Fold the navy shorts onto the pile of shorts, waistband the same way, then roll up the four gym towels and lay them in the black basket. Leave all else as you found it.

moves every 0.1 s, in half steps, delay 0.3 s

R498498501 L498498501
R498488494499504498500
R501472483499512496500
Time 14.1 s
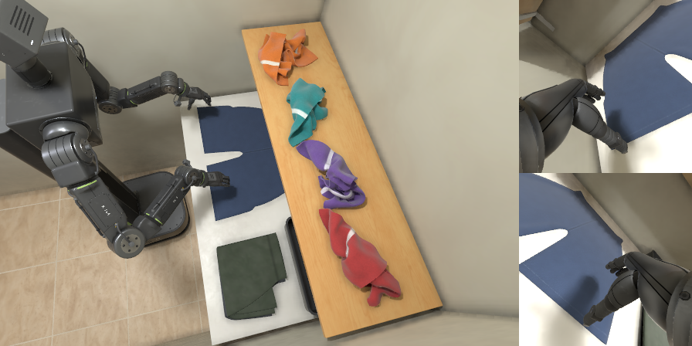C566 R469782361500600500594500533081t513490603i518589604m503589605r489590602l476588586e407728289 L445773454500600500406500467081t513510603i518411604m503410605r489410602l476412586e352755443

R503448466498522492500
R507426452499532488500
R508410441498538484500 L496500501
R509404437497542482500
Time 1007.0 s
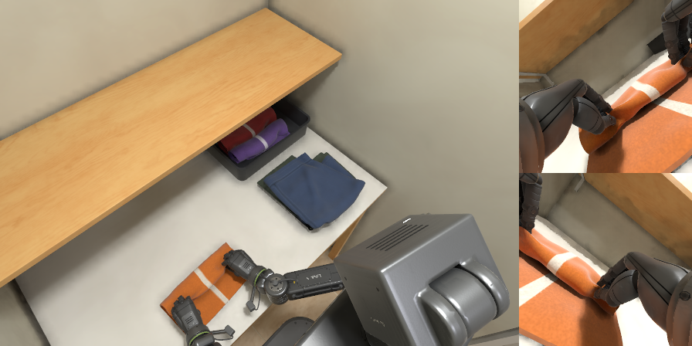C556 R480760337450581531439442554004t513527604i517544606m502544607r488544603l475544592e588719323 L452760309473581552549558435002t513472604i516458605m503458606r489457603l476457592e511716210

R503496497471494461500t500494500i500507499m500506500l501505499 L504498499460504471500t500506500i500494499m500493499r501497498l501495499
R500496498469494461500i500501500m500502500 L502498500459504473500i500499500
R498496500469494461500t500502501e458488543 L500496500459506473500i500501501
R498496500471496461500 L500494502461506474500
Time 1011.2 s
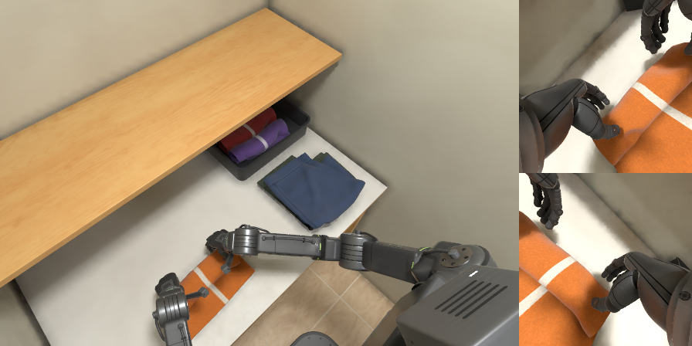C556 R474751342497600491421503561039t513514604i518565605m504565605r489565602l476567592e570706328 L447751315509600501556496417039t513487604i518435606m503435606r490434602l477433591e480710223

R484498521 L482498520 B490500500
R485498519 L483498516 B491500500
R488498514 L486498515 B492500500
R491498510 L491498510 B494500500
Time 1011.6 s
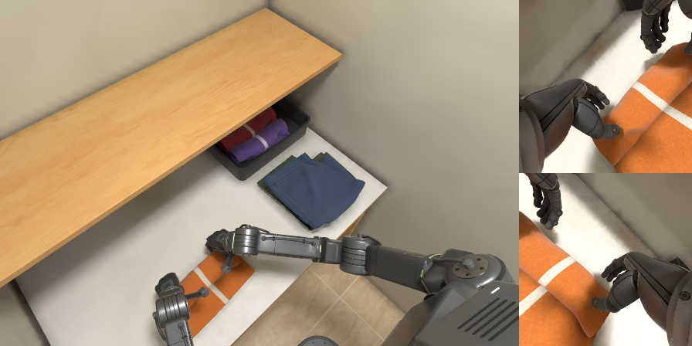C556 R474751343497600491421503561039t513514604i518565605m504565605r489565602l476567592e569704324 L447751315509600502556496417039t513487604i518435606m503435606r490434602l477433591e482708224

R494498507 L496498507 B496500500
hold
hold
hold
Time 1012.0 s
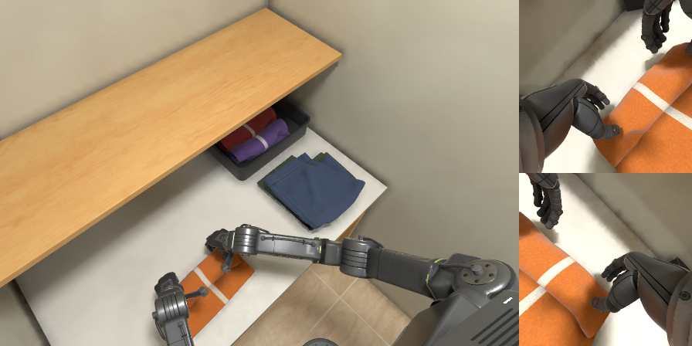C556 R474751343497600491421503561039t513514604i518565605m504565605r489565602l476567592e569702322 L447751315509600502556496417039t513487604i518435606m503435606r490434602l477433591e484707225

hold
hold
R497500503497500497500t500501500r500499500l500499500 L497500503497500497500t500499500i500501500r500501500l500501500
R489502510494500492500t500503500i500499500 L489502510491500494500
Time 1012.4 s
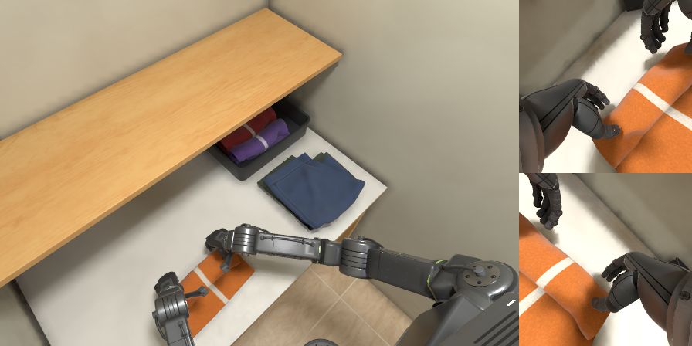C556 R473751343497600491421503561039t513514604i518565605m504565605r489565602l476567592e568702322 L446751316509600502556496417039t513487604i518435606m503435606r490434602l477433591e484707226

R480510515489498485500t500509499i500496500m500498500 L481512518484502490500
R475520518486498482500t500502500i500499500m499500500 L477520519481502487500t500499500
R480530515486498482500t500498500m500499500e426436499 L481530516481502487500
R487536509487498484500e433436495 L489534510484502490500
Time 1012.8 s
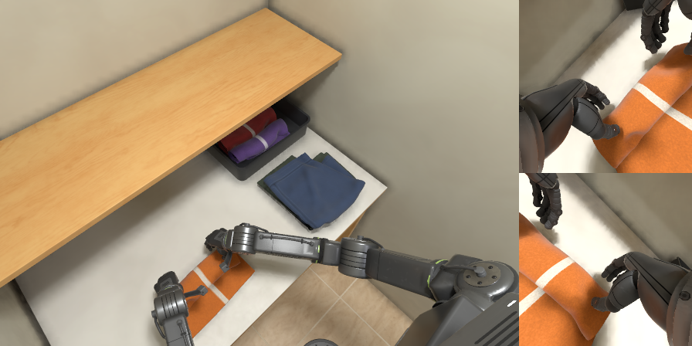C556 R473751344498599490421505561038t513514604i518565605m504565605r489565602l476566592e567701322 L446751316510599500556494417039t513486604i518436606m503435606r490435602l477434591e483706227

R497536505e446450494 L497538505
R503538503e456462487 L500540500494500499500
R504536499e459470481 L502538499498500500500
R504534501e458468473 L502534499
